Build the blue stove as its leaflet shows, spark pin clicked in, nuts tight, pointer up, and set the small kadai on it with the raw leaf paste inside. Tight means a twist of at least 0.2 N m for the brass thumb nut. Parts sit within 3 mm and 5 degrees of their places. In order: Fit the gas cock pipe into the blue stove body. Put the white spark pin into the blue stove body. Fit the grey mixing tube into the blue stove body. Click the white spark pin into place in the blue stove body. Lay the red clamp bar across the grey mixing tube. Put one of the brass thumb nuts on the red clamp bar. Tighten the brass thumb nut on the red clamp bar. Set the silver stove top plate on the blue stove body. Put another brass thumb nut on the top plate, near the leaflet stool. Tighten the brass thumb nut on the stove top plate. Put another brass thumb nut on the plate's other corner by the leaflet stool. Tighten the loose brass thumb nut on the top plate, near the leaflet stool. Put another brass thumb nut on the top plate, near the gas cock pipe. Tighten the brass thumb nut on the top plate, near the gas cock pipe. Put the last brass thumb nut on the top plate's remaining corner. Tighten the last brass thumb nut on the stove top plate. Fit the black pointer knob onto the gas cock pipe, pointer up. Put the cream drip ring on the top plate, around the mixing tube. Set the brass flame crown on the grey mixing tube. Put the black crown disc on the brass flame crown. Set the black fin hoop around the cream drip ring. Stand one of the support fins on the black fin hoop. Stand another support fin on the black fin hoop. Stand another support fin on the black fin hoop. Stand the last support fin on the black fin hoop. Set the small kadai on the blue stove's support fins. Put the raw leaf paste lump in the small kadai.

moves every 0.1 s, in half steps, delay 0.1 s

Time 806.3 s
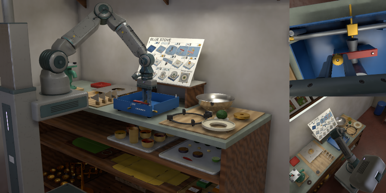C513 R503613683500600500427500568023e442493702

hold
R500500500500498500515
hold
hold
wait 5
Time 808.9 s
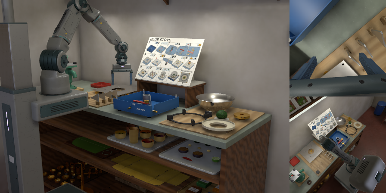C513 R462600750500600500404500474100e406482716

R430502613501450501500
R433504613500450500500
R433504613500452500500
R436504607500454500500
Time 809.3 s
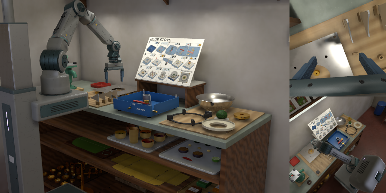C513 R448601774500600499419500442100e400487722

R452514582501464501500
R470522552501478501500
R486518523
R496506507501498499500
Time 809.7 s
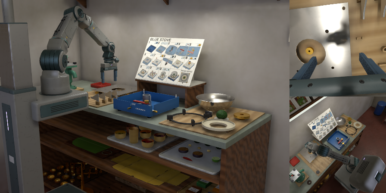C513 R439604789500600499434499425100e397495729

hold
hold
hold
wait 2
R501498499
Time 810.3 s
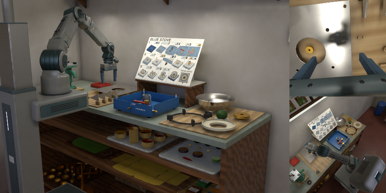C513 R438604789500600500434500425100e397495730

hold
hold
hold
R499526499
R497554500500498500500
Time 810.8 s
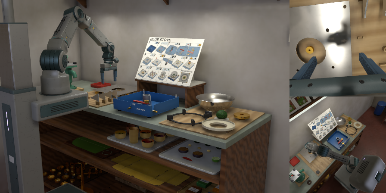C513 R439604789500600500434500425100e397495730

R497568500
R497562500
R499548499
R500532500
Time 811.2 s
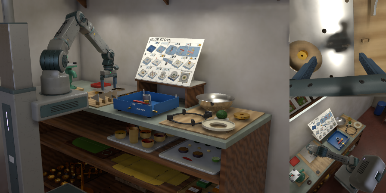C513 R438617789500600500435500424100e398501733

R499520501
R499514499
R500508500
hold
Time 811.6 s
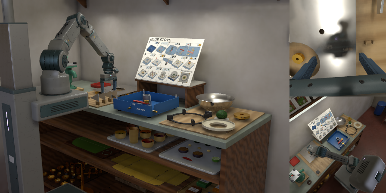C513 R438621789500600500435500424100e399504735

R500500500
R500500500500500500460
R500500500500500500460
R500500500500500500460
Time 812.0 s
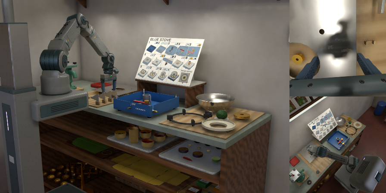C513 R438621789500600500435500424084e399505735

R501500499500500500490
R500500500500500500490
R500500500500500500490
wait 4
R500490500
R501478499
R503466500
R501462501
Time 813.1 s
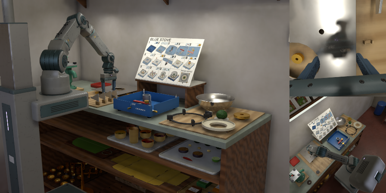C513 R438620789499600499435498424085e399504735

R500470503
hold
hold
hold
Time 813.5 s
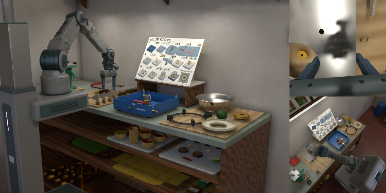C513 R438615789499600499435499424085e399501733

R497468494504500498500
R488442486
R467434460
R441452432
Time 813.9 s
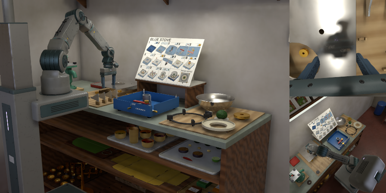C513 R437610788499600500435499424085e397497731

R423474413
R420488404
R426494396
R440490390
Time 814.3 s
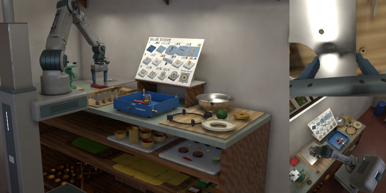C513 R423604772500600500434500424085e389483720

R471484383
R505476382
R543470392500500497500
R571468402
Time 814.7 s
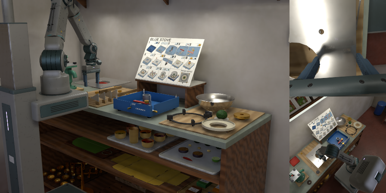C513 R416601748499600500435500424085e387471705

R590466415
R599466420
R599466423
R599466423
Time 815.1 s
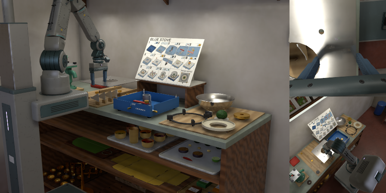C513 R432595729500600500435500424085e394465694

R597466424
R599466426
R599466426503502497500
R599464423
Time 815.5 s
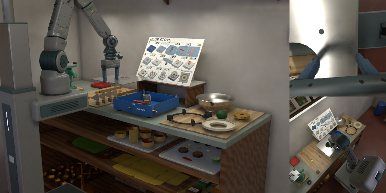C513 R453588713500600499435499424085e402463686

R599466423
R597470424
R596490426
R592514427
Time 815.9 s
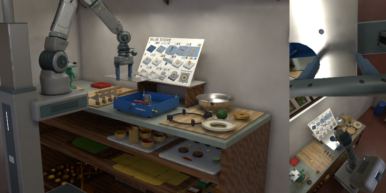C513 R473582697500600500435500424085e410464682

R575554442
R551584461
R525590480
R508574494
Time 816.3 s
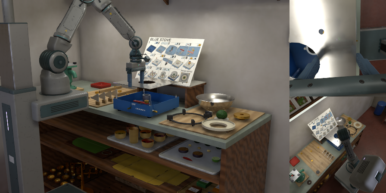C513 R489592685500600500434499424085e426471685

R499540501
R497512503
R499498501
hold
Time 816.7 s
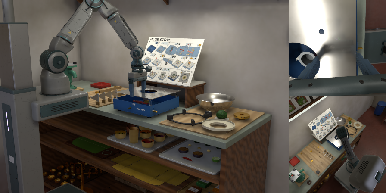C513 R490602684500600499435500424085e433476687

hold
hold
R499496501
hold
R500496503
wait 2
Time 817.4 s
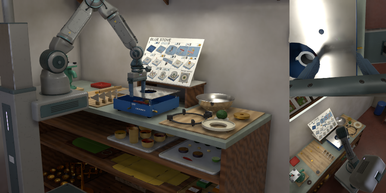C513 R490602684500600499434500424085e433476687

hold
R494500494
R488504489
R488508489501498499500
R493510493
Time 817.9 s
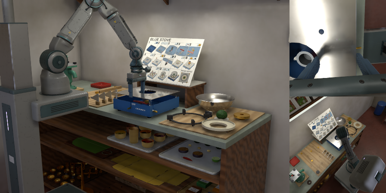C513 R489603683500600499435500424085e433476687

R496510496
R497508497
R500508500
R500508503
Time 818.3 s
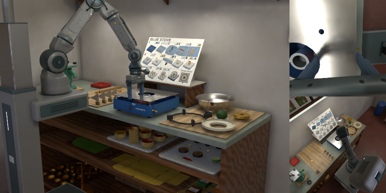C513 R487606682500600499435499424085e434477687

R501508501
R500506500
R500506500
R500506500
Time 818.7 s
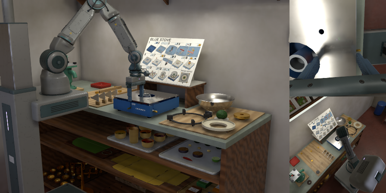C513 R487608682500600499435499424085e436478687

R500504500
R501502501
R501500501
hold
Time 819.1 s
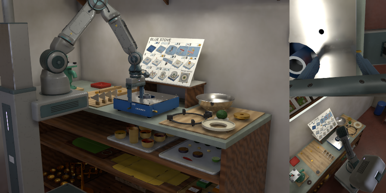C513 R487610682500600499435499424085e437479687

R500498500501500499500
R499496501
hold
R499496499
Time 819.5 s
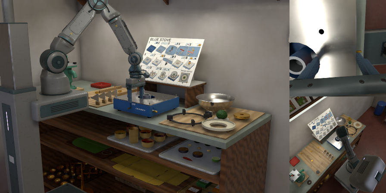C513 R487610682500600499435499424085e437479687

R496498496
R493498490
R486496486
R483496481
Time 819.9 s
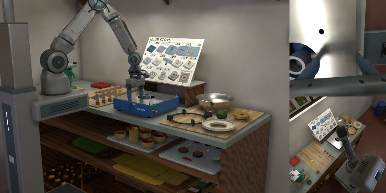C513 R487610681500600499435500424085e437479687

R478496476
R480496478
R484496482
R491498489
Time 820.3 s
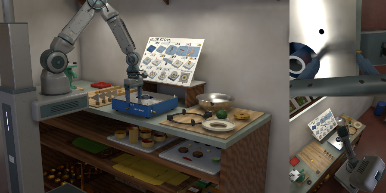C513 R485610679501600500436500423085e437477685

R494498492
hold
R496498493
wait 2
R499496499501500499500
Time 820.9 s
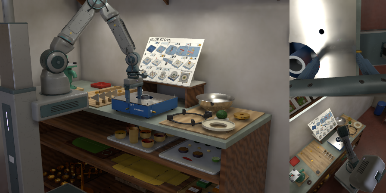C513 R485610679501600500436501423085e437477684

hold
hold
hold
R500496500
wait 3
R500500500500500500514
R500500500500500500511
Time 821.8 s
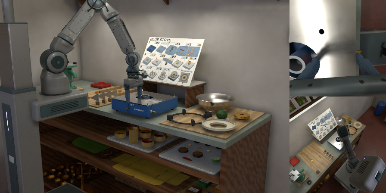C513 R485610679501600500436500423085e437477685

hold
hold
R499492499
R496464496499502501500
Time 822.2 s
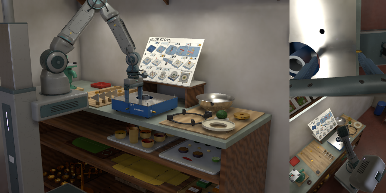C513 R485610679501600500436500423096e437477685

R493436499499498501500
R485422524499482501500
R476430554499464501460
R464460590499444501460
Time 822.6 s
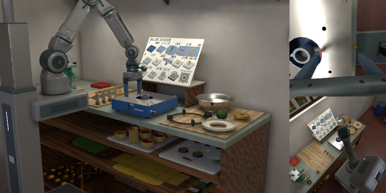C513 R483599680500600499439499421096e428472684

R456490613501430501460
R452504623501422501478
R450504624501422501500
R448504624500422500500
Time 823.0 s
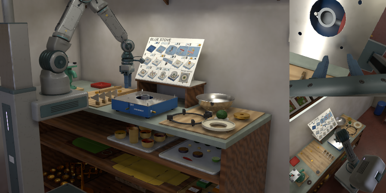C513 R475594702500600499481499402042e419469687

R449504626501422501500
R450504624501422501500
R450504621501422501500
R450506624501420501500
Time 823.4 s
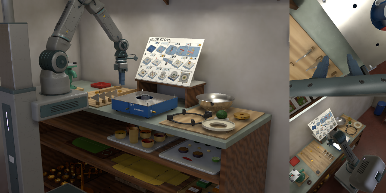C513 R464595728500600499537499407042e416471694

R459506627501418501500
R482504629501414501500
R510504629501408501500
R544506619503408500500
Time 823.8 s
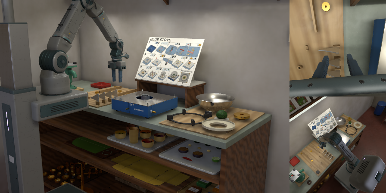C513 R456596754500600499583500444042e417477704

R567516606503414500500
R568542585501428501500
R557570562501446501500
R532578533503470500500
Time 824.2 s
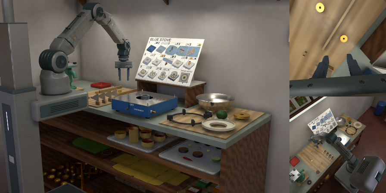C513 R467600776500600499600500502042e429492714

R513566512501488499500
R504536501
R500514500
hold
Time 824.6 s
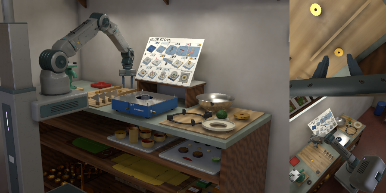C513 R471613781500600499599500517042e435504719

hold
hold
hold
R503500497
hold
